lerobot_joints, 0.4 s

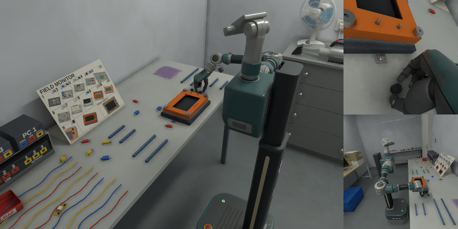R joints -10 80 3 102 105 -58 -48, 443 -372 817, 0 0 -100, 64 77 0, 14, tips 15 27 124, 15 68 125, 7 43 70, -10 40 63, -21 39 59. Torso joints 605. Base. Camera -233 1048 1715, 44 -70 -57, -85 -52 -2
{"j1.pos": -9.7, "j2.pos": 80.1, "j3.pos": 2.9, "j4.pos": 101.8, "j5.pos": 105.2, "j6.pos": -57.9, "j7.pos": -47.5, "grip.pos": 15, "thumb_x.pos": 15.3, "thumb_y.pos": 26.6, "thumb_z.pos": 123.8, "index_x.pos": 15.5, "index_y.pos": 67.7, "index_z.pos": 125.2, "middle_x.pos": 6.7, "middle_y.pos": 43.5, "middle_z.pos": 69.6, "ring_x.pos": -9.7, "ring_y.pos": 39.9, "ring_z.pos": 63.0, "little_x.pos": -21.2, "little_y.pos": 39.3, "little_z.pos": 58.6, "t1.pos": 604.7, "forward.pos": 0.0, "left.pos": 0.0, "turn_left.pos": 0.0}

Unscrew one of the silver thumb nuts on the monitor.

{"j1.pos": -9.2, "j2.pos": 80.2, "j3.pos": 1.6, "j4.pos": 101.7, "j5.pos": 105.3, "j6.pos": -57.2, "j7.pos": -47.9, "grip.pos": 15, "thumb_x.pos": 15.4, "thumb_y.pos": 26.4, "thumb_z.pos": 123.8, "index_x.pos": 15.4, "index_y.pos": 67.5, "index_z.pos": 125.1, "middle_x.pos": 5.7, "middle_y.pos": 43.5, "middle_z.pos": 72.9, "ring_x.pos": -9.7, "ring_y.pos": 39.9, "ring_z.pos": 65.0, "little_x.pos": -20.9, "little_y.pos": 39.6, "little_z.pos": 58.7, "t1.pos": 614.0, "forward.pos": 0.0, "left.pos": -0.1, "turn_left.pos": 0.0}
